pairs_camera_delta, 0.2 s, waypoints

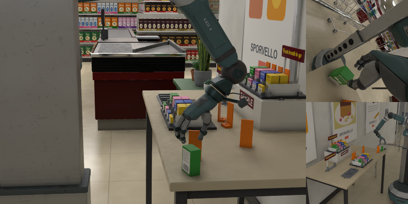R 120 109 1194, -11 90 43, -92 7 -39, 45, tips 15 17 124, 21 77 126, 4 77 125. Base. Camera 1348, 1 -97 -24

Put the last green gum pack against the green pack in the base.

position x=+0 y=+19 z=+4 rotation rx=+0.7 ry=-0.4 rz=-0.2 grip=+1 thumb thumb_x=+0 thumb_y=-1 thumb_z=+0 index index_x=+0 index_y=+0 index_z=+0 | base forward=+0 left=+0 turn_left=+0.0
